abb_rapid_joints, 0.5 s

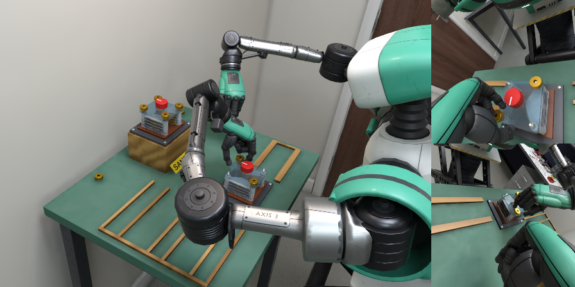R joints 108 44 -90 72 129 -99 -95, 534 -201 102, 1 1 -100, -61 79 0, 0, tips 21 44 80, 18 48 125, 6 44 74, -10 40 66, -23 39 60. L joints 93 21 -73 87 115 -93 -73, 433 -29 82, 0 0 -100, 78 63 0, 17, tips 15 -25 124, 15 -71 126, 6 -43 74, -10 -40 66, -21 -39 60. Torso joints 165. Base. Camera 127 748 709, 36 -74 -57, -87 -48 8
T_ROB_R: MoveAbsJ [107.5,44.1,-89.6,71.9,129.0,-98.6,-95.5], vmax, fine, tool0;
T_ROB_R: g_MoveTo 0.0;
T_ROB_R: Set_thumb [21.2,43.9,80.4];
T_ROB_R: Set_index [17.6,47.7,124.5];
T_ROB_R: Set_middle [5.7,43.6,74.0];
T_ROB_R: Set_ring [-10.0,40.3,66.0];
T_ROB_R: Set_little [-22.5,38.5,60.0];
T_ROB_L: MoveAbsJ [92.6,21.0,-73.0,87.3,115.2,-92.7,-72.6], vmax, fine, tool0;
T_ROB_L: g_MoveTo 17.4;
T_ROB_L: Set_thumb [15.0,-24.7,124.3];
T_ROB_L: Set_index [14.6,-70.8,125.8];
T_ROB_L: Set_middle [6.3,-43.3,74.2];
T_ROB_L: Set_ring [-9.7,-40.1,65.9];
T_ROB_L: Set_little [-21.0,-38.9,59.6];
Set_torso [165.3];
Set_base [0.0,0.0,0.0];

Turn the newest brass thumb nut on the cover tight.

T_ROB_R: MoveAbsJ [107.5,44.1,-89.6,71.6,129.0,-98.7,-95.8], vmax, fine, tool0;
T_ROB_R: Set_thumb [20.8,43.7,79.8];
T_ROB_R: Set_index [17.1,48.3,124.6];
T_ROB_R: Set_middle [5.7,43.5,73.9];
T_ROB_R: Set_ring [-10.0,40.3,65.9];
T_ROB_R: Set_little [-22.1,38.8,60.6];
T_ROB_L: MoveAbsJ [93.5,12.9,-74.0,81.3,113.9,-91.3,-71.0], vmax, fine, tool0;
T_ROB_L: g_MoveTo 16.9;
T_ROB_L: Set_thumb [15.2,-24.6,124.3];
T_ROB_L: Set_index [14.9,-69.7,125.3];
T_ROB_L: Set_middle [6.6,-43.1,73.5];
T_ROB_L: Set_ring [-9.8,-40.2,65.2];
T_ROB_L: Set_little [-20.8,-38.8,59.6];
Set_base [-0.1,0.4,0.1];
